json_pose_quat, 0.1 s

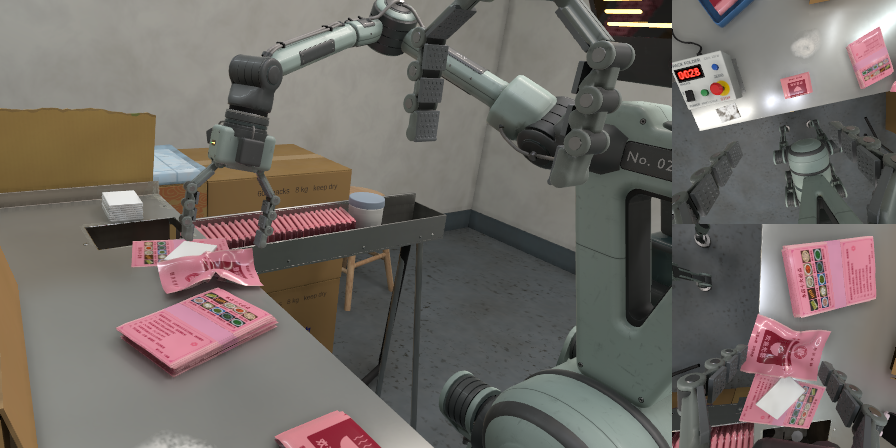R 583 -388 815, 21 9 -97, 97 -14 20, 100. L 593 68 1045, 0 0 -100, 0 -100 0, 116. Camera 891 308 1121, -56 -76 -34, -82 56 9
{"right": {"position": [0.583, -0.388, 0.815], "rotation": [0.034, 0.746, 0.655, 0.111], "gripper": 0.100}, "left": {"position": [0.593, 0.068, 1.045], "rotation": [0.000, 1.000, 0.000, 0.000], "gripper": 0.116}}

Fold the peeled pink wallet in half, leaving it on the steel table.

{"right": {"position": [0.569, -0.386, 0.821], "rotation": [0.107, 0.738, 0.652, 0.136], "gripper": 0.071}}
